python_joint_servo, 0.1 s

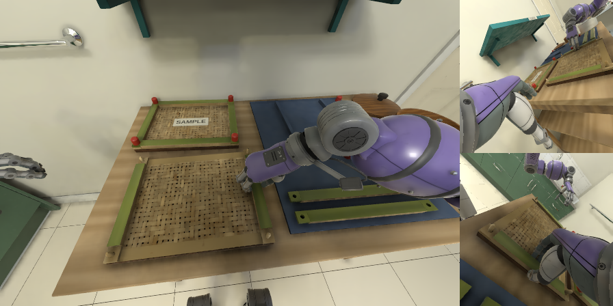R joints 77 58 -49 135 84 -67 -30, 374 -91 34, 16 3 -99, -4 100 3, 25, tips 16 27 124, 24 67 125, 6 67 126, -10 44 56. L joints 17 51 52 102 106 -93 -54, 372 432 86, 22 -26 -94, -62 71 -34, 92, tips 15 7 125, 21 -100 126, 4 -100 125, -12 -101 122. Torso joints 330. Base. Head -5 50. Camera 189 -7 386, 64 -6 -77, -9 -100 0
right.servo_j([1.345, 1.020, -0.852, 2.364, 1.457, -1.168, -0.516])
right.gripper.move(0.025)
right.move_thumb(0.016, 0.027, 0.124)
right.move_index(0.024, 0.067, 0.125)
right.move_middle(0.006, 0.067, 0.126)
right.move_ring(-0.010, 0.044, 0.056)
left.servo_j([0.294, 0.882, 0.902, 1.786, 1.844, -1.631, -0.935])
left.gripper.move(0.092)
left.move_thumb(0.015, 0.007, 0.125)
left.move_index(0.021, -0.100, 0.126)
left.move_middle(0.004, -0.100, 0.125)
left.move_ring(-0.012, -0.101, 0.122)
torso.move(0.330)
base.move(0.000, 0.000, 0.000)
head.move(-0.086, 0.871)

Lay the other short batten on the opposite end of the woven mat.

right.servo_j([1.404, 1.013, -0.819, 2.377, 1.516, -1.216, -0.479])
right.gripper.move(0.029)
right.move_thumb(0.016, 0.026, 0.124)
right.move_index(0.024, 0.070, 0.125)
right.move_middle(0.006, 0.070, 0.126)
left.move_middle(0.004, -0.101, 0.125)
head.move(-0.085, 0.871)
